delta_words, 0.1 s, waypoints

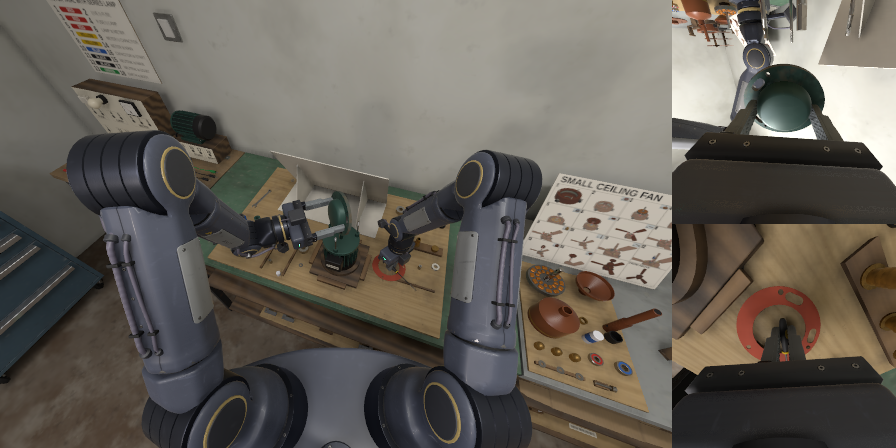R 193 768 421, 0 100 0, 82 0 58, 11. L -5 484 412, 94 2 35, -34 -15 93, 75. Base. Head 0 52. Camera 792, 0 79 62, 100 0 0

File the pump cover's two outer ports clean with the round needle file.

R left 1 up 23 tipaway 0 close 11 L up 1 tipaway 14 tipleft 5 close 10 B500500500 E498498
